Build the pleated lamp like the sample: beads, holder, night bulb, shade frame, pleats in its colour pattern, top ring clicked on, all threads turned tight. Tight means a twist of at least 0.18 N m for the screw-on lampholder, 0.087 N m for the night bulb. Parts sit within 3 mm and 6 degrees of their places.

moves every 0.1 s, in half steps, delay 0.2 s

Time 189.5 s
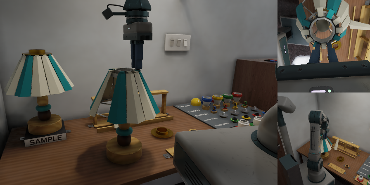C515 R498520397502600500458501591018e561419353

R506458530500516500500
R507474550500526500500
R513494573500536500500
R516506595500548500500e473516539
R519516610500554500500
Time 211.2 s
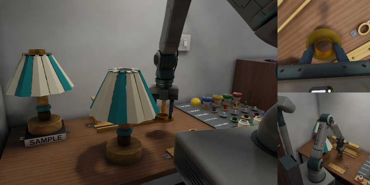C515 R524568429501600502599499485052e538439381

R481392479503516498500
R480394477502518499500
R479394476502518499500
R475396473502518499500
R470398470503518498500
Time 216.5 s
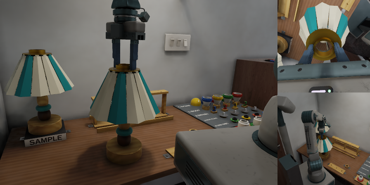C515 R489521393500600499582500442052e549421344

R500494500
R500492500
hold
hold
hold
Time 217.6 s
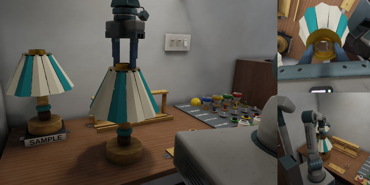C515 R489521393500600499582500443052e549420344

hold
hold
hold
R501498502
R501486502
R500468500
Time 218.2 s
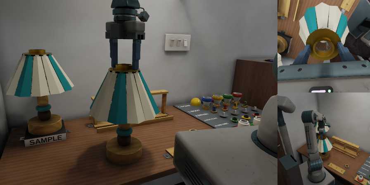C515 R489521393500600499582500443070e549420344

R503442498
R508422494
R525412481
R544412465
R555426456
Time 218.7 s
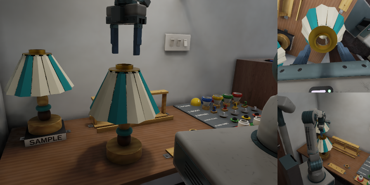C515 R491506391500600499582500443070e558418342

R556446458
R541468468
R526480478
R512490489
hold
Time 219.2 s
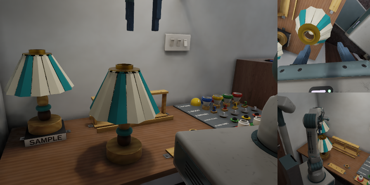C515 R503493382500600500582500443070e577415339

hold
hold
R490508499500502500500
R476520500500506500500
R452540496500512500500
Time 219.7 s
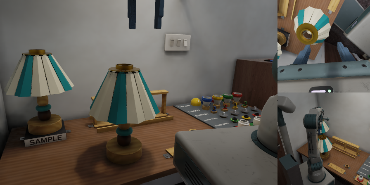C515 R502494382500600500582500442070e577415339

R435554496500518500500
R422566495500520500500
R419570494500520500500
R419574494501520502500e403526500
R422574495501520502500
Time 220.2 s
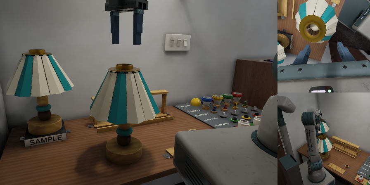C515 R487507381501600499573499432070e558418340

R425578495501520502500
R427580499501520502500
R431584501501518502500
R435584500500516500500
R445578501500514500500
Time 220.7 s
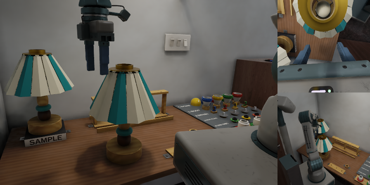C515 R466529380500600500559500419070e535427340

R459572503501512502500
R482566509501508502500
R502562513
R511548512500502500500
R512530507
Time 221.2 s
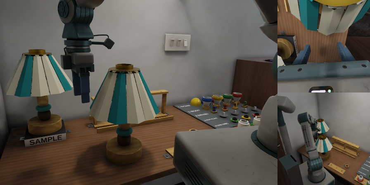C515 R460545381501600500553500415070e521437343

R507512503
hold
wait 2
R501502504
R501506509
R501508512
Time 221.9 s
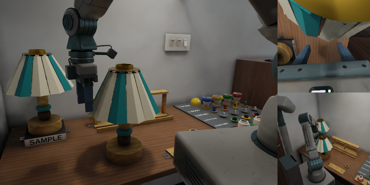C515 R461549382500600500553500415070e519438344

R498506511
R498502508
R497502507
R497500507
R497500507
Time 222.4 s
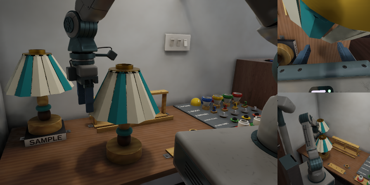C515 R461551385501600500553500415070e518439345

R497500507
R499500506
hold
hold
hold
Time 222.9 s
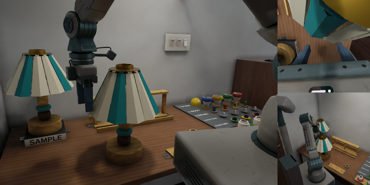C515 R460551386501600500553500415070e518440346

R493488497
R487474492
R481448489
R479426487
R477404487
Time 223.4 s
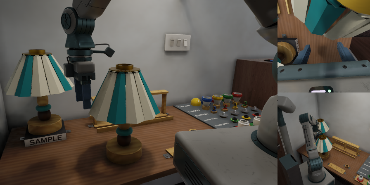C515 R458546385501600500553500415070e519438345

R477394484
R478398486
R482412488
R486438493
R491462497
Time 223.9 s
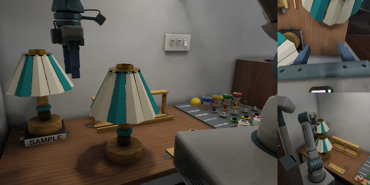C515 R452522382500600500553500415070e525433342

R496484498
hold
hold
R500500500
hold
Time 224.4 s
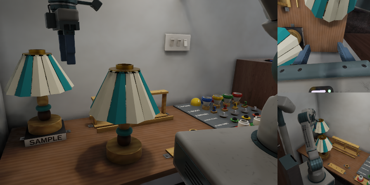C515 R451516381501600500553500415070e525433341

hold
hold
hold
hold
hold
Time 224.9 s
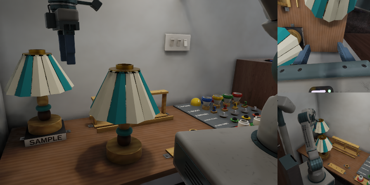C515 R451517381501600500553500415070e525433341

done
